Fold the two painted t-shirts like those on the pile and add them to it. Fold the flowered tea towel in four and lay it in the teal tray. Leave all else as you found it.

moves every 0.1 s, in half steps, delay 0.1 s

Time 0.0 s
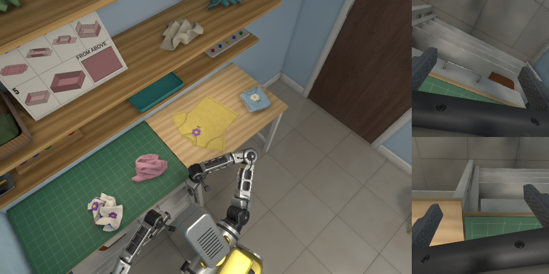C560 R480849374500600500442500419110e547806399 L434846317500600500442500419110e401801254

hold
R500496500 L500496500
R500488500e500488500 L500488500e500488500
R500478500e500476500 L500478500e500476500
R500468500e500466500 L500468500e500466500
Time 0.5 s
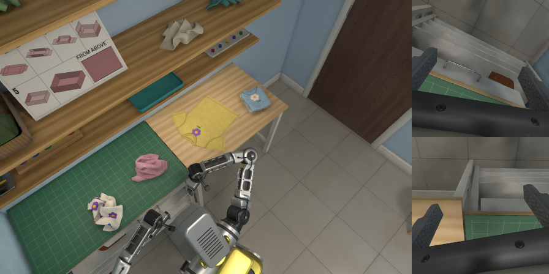C560 R480847374500600500442500419110e547805399 L434844317500600500442500418110e401800254

R500460500e500462500 L500460500e500462500
R500450500e498456500 L500450500e502456500
R500448500e498456500 L500448500e502454500
R500454500e500456500 L500454500e500456500
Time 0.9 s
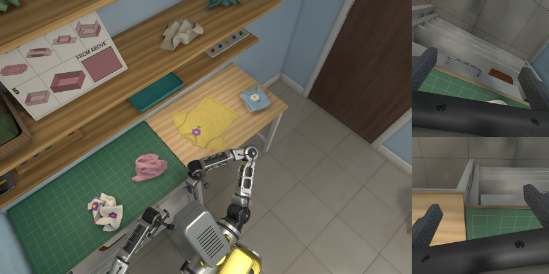C560 R480837374500600500442500419110e547796399 L434834317500600500442500419110e401792254

R500460500e500458500 L500460500e500458500
R500460500e500458500 L500460500e500460500
R500458500e500458500 L500458500e500460500
R500460500e500460500 L500460500e500460500
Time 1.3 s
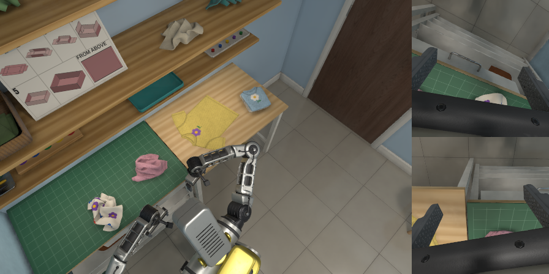C560 R480829374500600500442500419110e546787398 L434826317500600500442500419110e401782254

R500460500e500460500 L500462500e500460500
R500462500e500460500 L500462500e500460500
R500462500e500460500 L500460500e500460500
R500460500e500460500 L500460500e500460500
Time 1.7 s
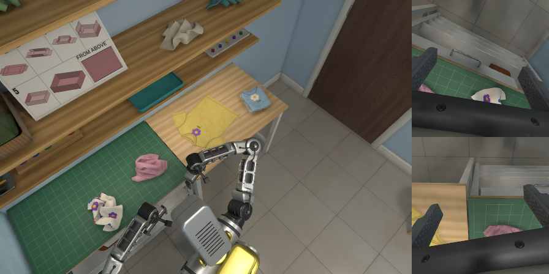C560 R480819374500600500442500419110e546778398 L434816317500600500442500419110e401774254

R500460500e500460500 L500460500e500460500
R500460500e500460500 L500460500e500460500
R500460500e500460500 L500460500e500460500
R500460500e500460500 L500460500e500460500
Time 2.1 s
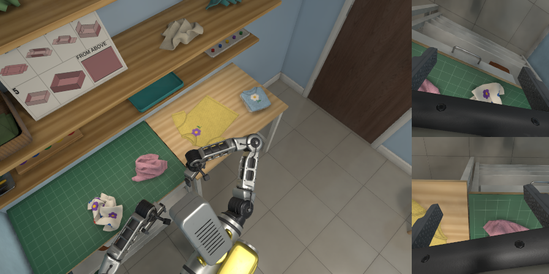C560 R480811374500600500442500419110e546769398 L434807317500600500442500418110e401765254

R500462500e500460500 L500462500e500460500
R500462500e500460500 L500462500e500460500
R500464500e500462500 L500466500e498462500
R500472500e502466502 L500474500e498466500
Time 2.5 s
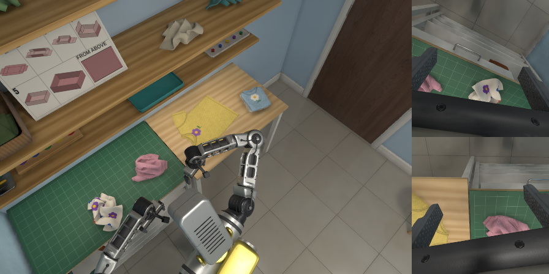C560 R480803374500600500442500419110e547760398 L434800317500600500442500419110e401756254

R500486500e502478502 L500484500e498480500
R500496500 L500494500
hold
hold
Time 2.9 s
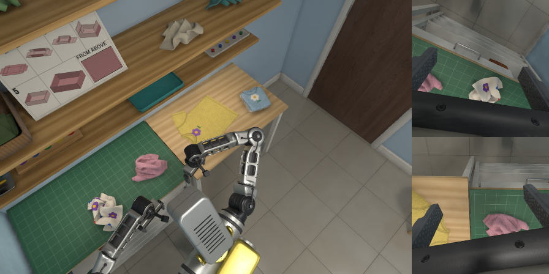C560 R480800374500600500442500419110e547756399 L434796317500600500442500418110e401751254

hold
hold
R511500520506514503500
R524502540511526506500
R529502547513530506500
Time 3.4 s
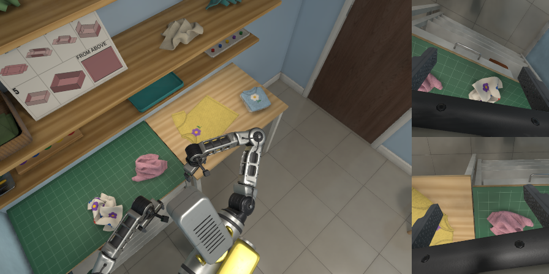C560 R480799375499600502439501421110e548756399 L434796317500600500442500418110e401751254

R529502547513532504500
R527502547515532505500
R528502549515530507500
R528502549513530506500
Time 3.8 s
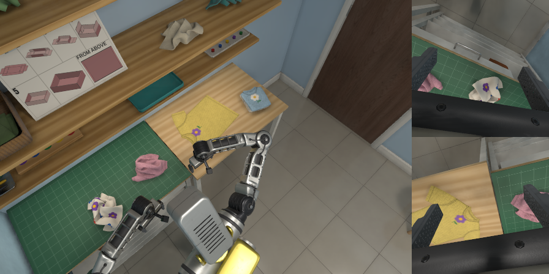C560 R487800387496599514420506440110e556762398 L434796317500600500442500418110e401751254

R529502547513532506500
R529502547515532505500
R529500547515530505500
R529500547513530506500
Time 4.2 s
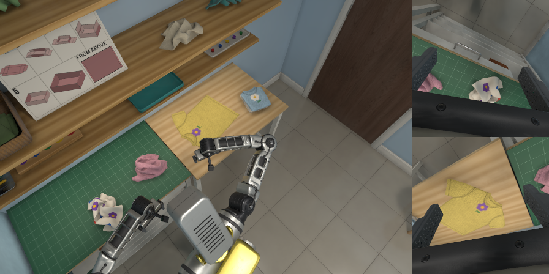C560 R494800398496597525408507461110e563769397 L434796317500600500442500418110e401751254

R531502548513530506500
R531502548515530505500
R531502548515532505500
R529502545513532506500
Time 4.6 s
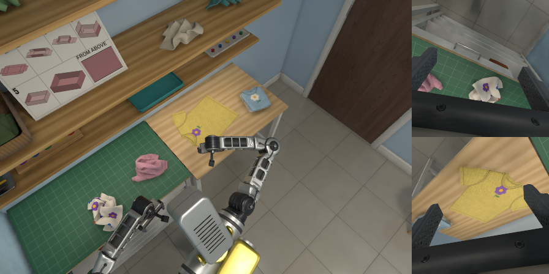C560 R500801408499593536401505484110e568774395 L434796317500600500442500418110e401751254

R531500548513530506500
R531500548515530507500
R527500543513528504500
R518500525508518501500
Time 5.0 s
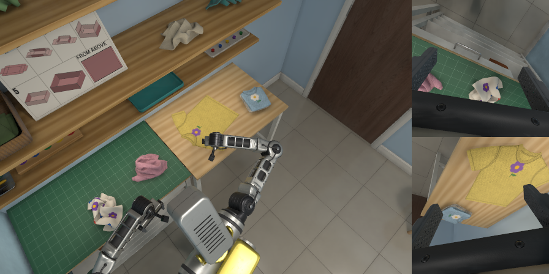C560 R507801418504589545400501508110e571779394 L434796317500600500442500418110e401751254

R507500509504506501500
hold
hold
R478508484496502501496 L499510496500486500496
